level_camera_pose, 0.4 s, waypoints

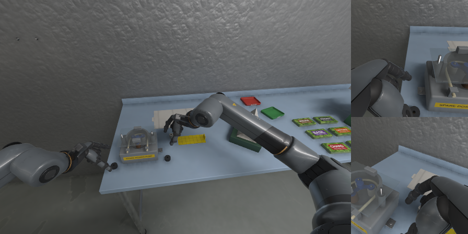R -23 441 418, -41 90 -15, -27 4 96, 38, tips 17 9 124, 27 83 125, 6 44 75, -13 40 67. L -270 475 332, 53 82 21, 48 -8 -88, 64, tips 17 9 123, 29 -101 125, 6 -43 75, -13 -40 66. Base. Head -14 39. Camera 1405, 0 63 78, 100 0 0
R494610354459590485473504596038t500500500i500500500m500500500r500500500 L433619333553582521548492412064t500500500i500500500m500500500r500500500 B500500500 E500500

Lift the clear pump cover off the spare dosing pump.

R492598352455589492492504600018t500514500i498484500 L438600338553582521547492412064
